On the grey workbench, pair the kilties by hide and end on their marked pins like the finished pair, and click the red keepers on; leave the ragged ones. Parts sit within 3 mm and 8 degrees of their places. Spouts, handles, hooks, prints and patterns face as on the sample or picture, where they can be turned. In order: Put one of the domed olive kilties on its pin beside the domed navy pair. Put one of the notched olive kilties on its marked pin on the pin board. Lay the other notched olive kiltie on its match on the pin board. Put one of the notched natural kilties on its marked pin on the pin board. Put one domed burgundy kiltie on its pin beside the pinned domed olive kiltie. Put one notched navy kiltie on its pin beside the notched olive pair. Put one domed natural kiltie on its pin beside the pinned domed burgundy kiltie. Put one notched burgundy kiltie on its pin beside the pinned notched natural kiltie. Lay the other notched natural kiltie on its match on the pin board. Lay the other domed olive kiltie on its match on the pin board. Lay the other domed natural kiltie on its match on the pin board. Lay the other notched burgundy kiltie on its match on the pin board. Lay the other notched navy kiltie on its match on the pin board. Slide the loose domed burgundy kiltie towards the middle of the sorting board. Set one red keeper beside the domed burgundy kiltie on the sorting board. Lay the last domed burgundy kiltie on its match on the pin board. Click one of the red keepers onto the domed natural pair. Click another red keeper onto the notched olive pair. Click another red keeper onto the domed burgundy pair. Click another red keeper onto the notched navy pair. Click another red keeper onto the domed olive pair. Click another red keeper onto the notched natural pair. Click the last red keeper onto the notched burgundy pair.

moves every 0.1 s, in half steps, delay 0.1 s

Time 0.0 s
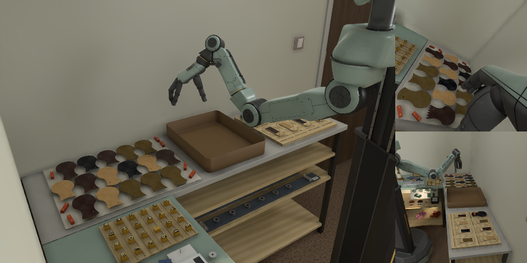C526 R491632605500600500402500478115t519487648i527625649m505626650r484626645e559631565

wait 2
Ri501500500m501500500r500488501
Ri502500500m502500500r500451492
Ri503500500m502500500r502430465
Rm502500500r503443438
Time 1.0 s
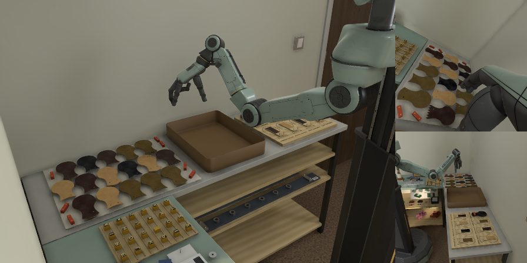C526 R491632605500600500402500478115t519487647i530625649m508626650r486549582e559631565

R508500493501502504500t500504501i500494501m500496500
R519500486502506511500t500507501i500493501m500493500
R534502476503510519500t500508501i500494500m500495500
R543504468506514522500t500506500i500496500m500495500
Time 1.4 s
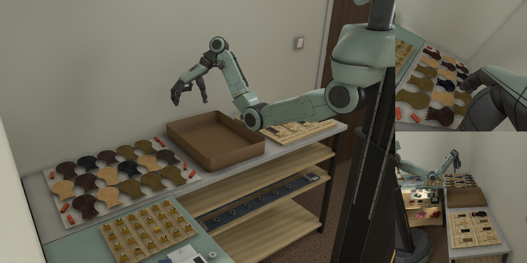C526 R493632603496600501402496480110t520491648i530619650m508622650r486549580e561635564

R550508462507516520500t500502500i501500500m500499500
R553512457509518516500t500511501i500495501m500493500r500500498
R556518454509520511500t500501500i500499500m500498500r500499500
R558528450511524504500t500505500i500498500m500498500r500500499
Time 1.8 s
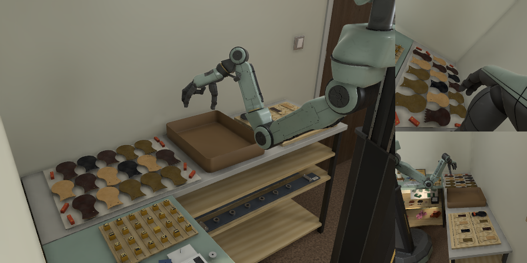C526 R504634594480597510402480494094t520501649i531614651m508615650r486549579e572652557

R559540446516526497500t500495499i500502499m500501500r500500501
R553552449515528490500
R543562458511528485500
R531570468511528482500
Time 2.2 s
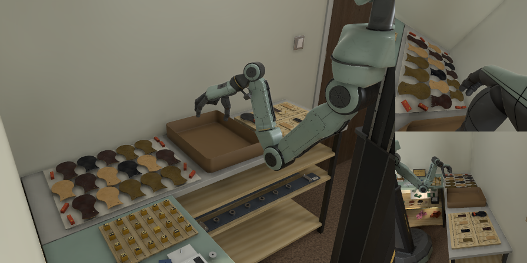C526 R517644584486596524402482512098t520498648i531615650m508615650r486548580e579667542

R520576477510528481500
R513578484508528482500
R505580490510526484500
R502574496508518488500
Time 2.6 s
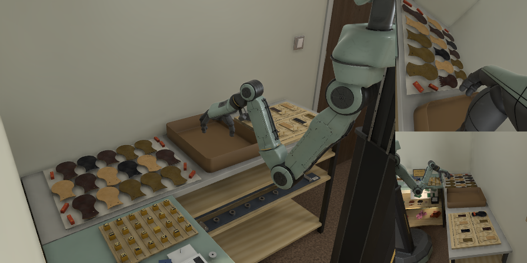C526 R522661580504595532406493532099t520497648i531615650m508615650r486548580e584677525

R502562499502508493500
R500542500
hold
hold
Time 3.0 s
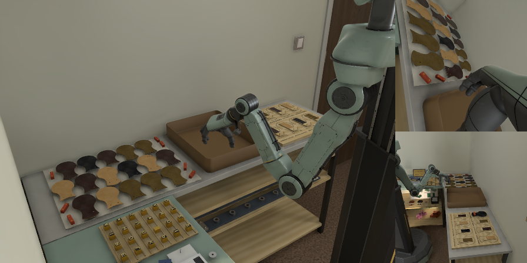C526 R523672580510594533407497538099t520497648i531615650m508615650r486548580e590681516

hold
hold
B500500497
B500500489
B500500478
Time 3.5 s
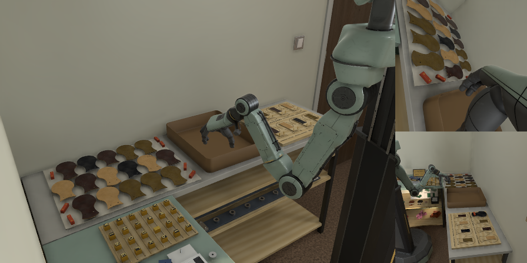C526 R523672580510594533407497538099t520497648i531615650m508615650r486548580e590681516

R501500502 B500500468
B500500459
B500500451
R501500502 B500500445
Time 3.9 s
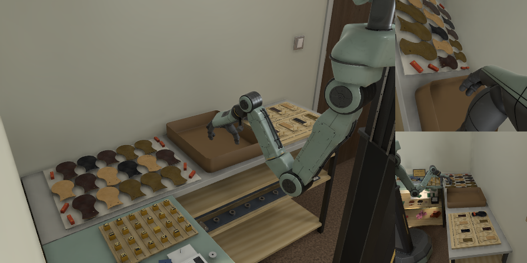C526 R531672590513594532411497546099t520497648i531615650m508615650r486548580e592681520

B500500442
B500500440
R500500500 B500500439
B500500440
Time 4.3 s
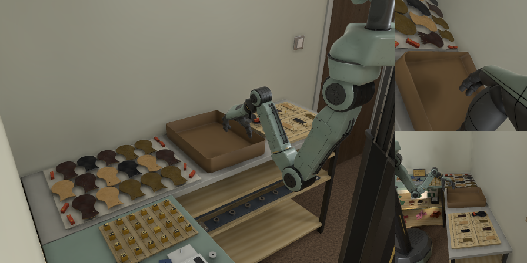C526 R546672605518594530419497559099t520497648i531615650m508615650r486548580e596681527

B500500443
B500500449
B500500456
R499500498 B500500464
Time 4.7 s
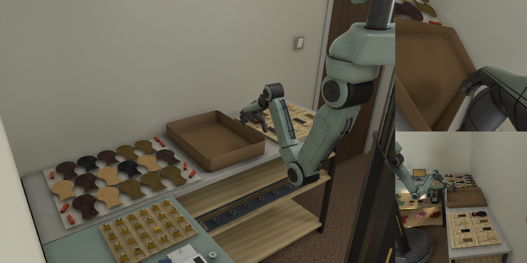C526 R567672620523594526432497573099t520497648i531615650m508615650r486548580e602681533

B500500474
B500500484
R496500498 B501500494
B508500500
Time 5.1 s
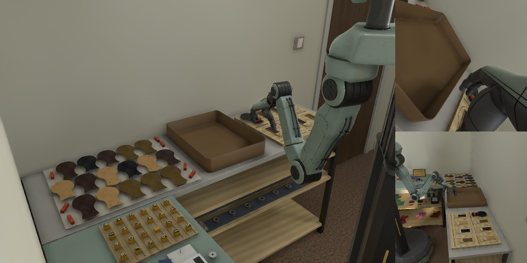C526 R580672626526594524440497580099t520497648i531615650m508615650r486548580e605681536

B519500501
B531500501
R494502502 B542500500
B549500500
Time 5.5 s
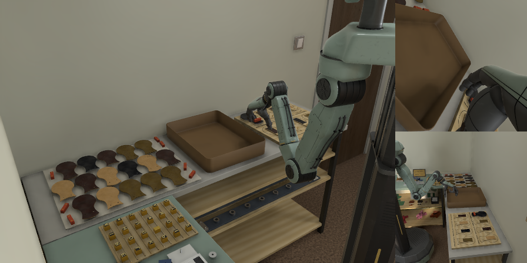C526 R573672628525594524440496580099t520497648i531615650m508615650r486548580e598681538

B552500500
R500500500 B552500500
B549500500
B544500500
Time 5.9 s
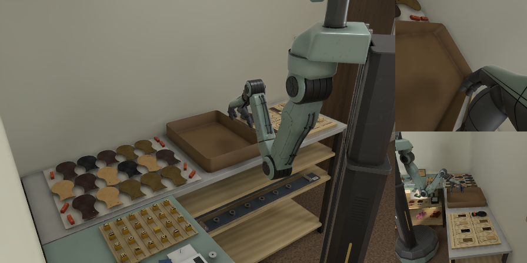C526 R551672635526594524440497580099t520497648i531615650m508615650r486548580e576681545

B535500500
B523500500
B510500500
B502500503
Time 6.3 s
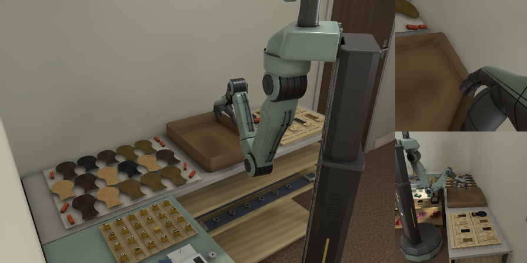C526 R536672640526594523440497580099t520497648i531615650m508615650r486548580e561681550

B499500510
B499500520
B500500530
B500500538
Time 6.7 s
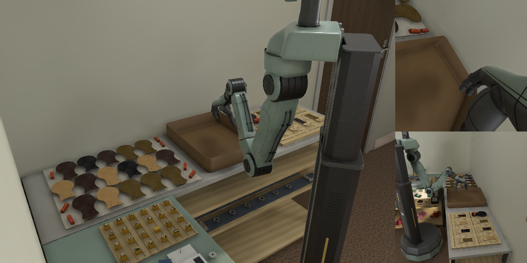C526 R532672639525594524437496578099t520497648i531615650m508615650r486548580e560681549

R499500498 B500500544
B500500550
R499500498 B500500555
B500500560
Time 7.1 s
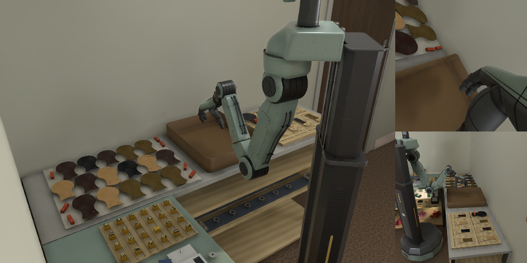C526 R518672631522594527429497570099t520497648i531615650m508615650r486548580e555681545

B500500563
B500500564
B500500564
B500500563
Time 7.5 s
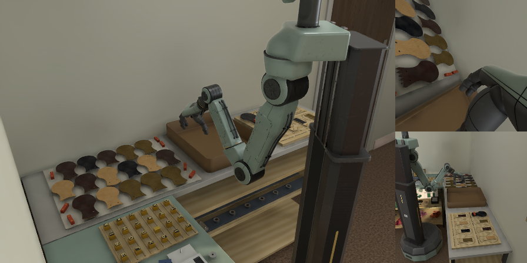C526 R494672613516594531416497553099t520497648i531615650m508615650r486548580e549681538

B500500560
B500500556
B500500552
B500500546
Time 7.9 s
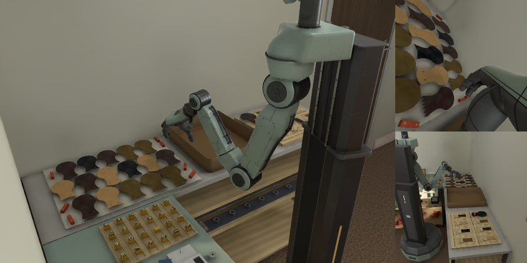C526 R479672596511594533408497539099t520497648i531615650m508615650r486548580e546681529

B500500539
B500500531
R501500502 B500500523
B500500514
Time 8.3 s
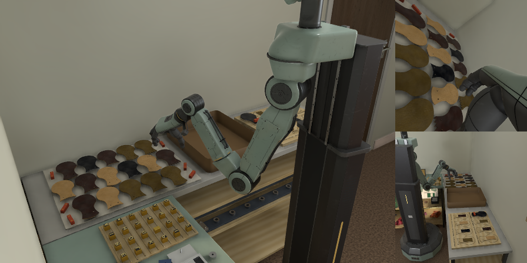C526 R469672580506594535403497526099t520497648i531615650m508615650r486548580e544681524

R501498502 B500500506
hold
hold
hold
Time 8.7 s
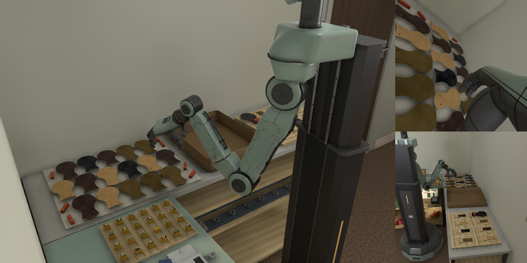C526 R466672575505594535403497522099t520497648i531615650m508615650r486548580e543681523

R505522506
R511548509
R511570509500502500500
R505584506
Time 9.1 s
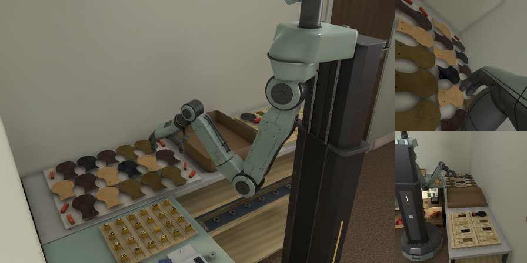C526 R468679577505594534403497522099t520497648i531615650m508615650r486548580e547682521

R503592503
R503590500
R502574499
R502552499
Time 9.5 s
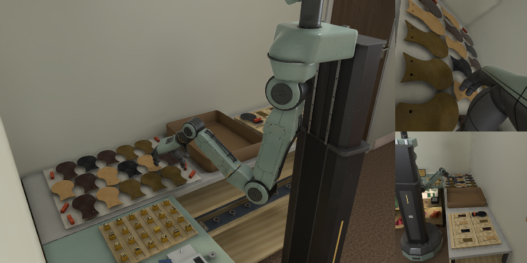C526 R468699578505594534403497523099t520497648i531615650m508615650r486548580e558685514

R499528498
hold
hold
hold
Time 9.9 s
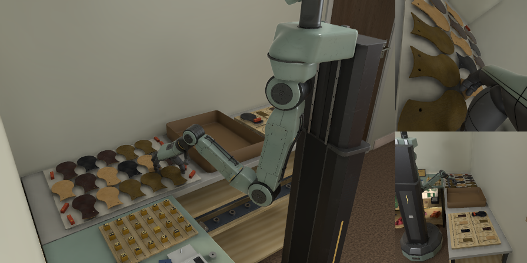C526 R468704577505594535403497523099t520497648i531615650m508615650r486548580e561686512

R503502500
R503506500
R500508500
R497508500
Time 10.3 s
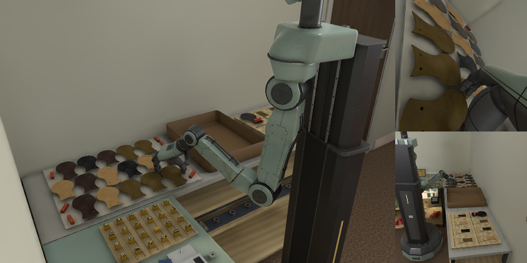C526 R469705577505594535403497523099t520497648i531615650m508615650r486548580e561686512

R500508500
R500508500
R500500500
hold
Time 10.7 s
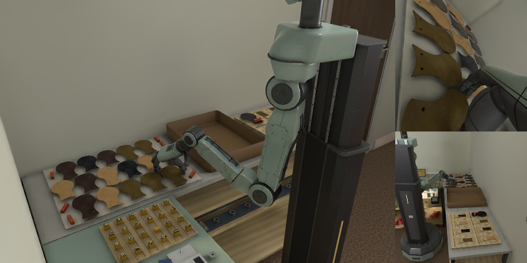C526 R468705577505594535403497523100t519497648i530615650m508615650r486548580e561686512

Ri501500501
hold
hold
hold
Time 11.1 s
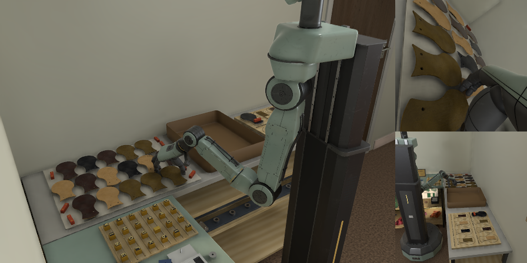C526 R468705577505594535403496523100t520497648i531615650m508615650r486548580e562686512

R500500500502502499500t500503500i500501499m500499500
Rt500506500i500498499m500496500
Rt500507500i500496500m500495500
Ri500494500m500495500
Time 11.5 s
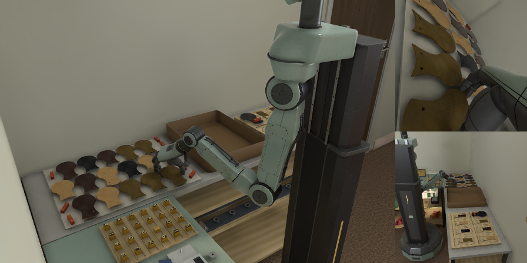C526 R468705577506593535403497524094t519501648i531614650m508613650r486548580e562686512

Rt500504500i500497500m500499500
Rt500507501i500496501m500498500r500500498
Rt500510501i500496501m500498500r500500496
hold
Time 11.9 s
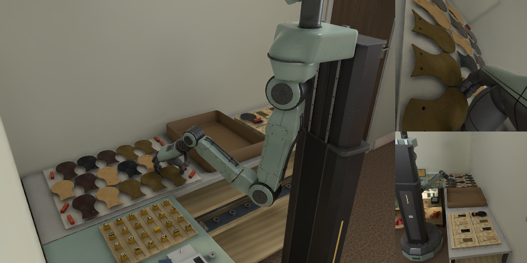C526 R468705577505593535403497524088t519504649i531613650m508610650r486548579e562686512

Ri499494500m500497500r500500496
Rt501504500i499494500r500500497
Rt501501500i500496500r500500497
R500500500r500501497
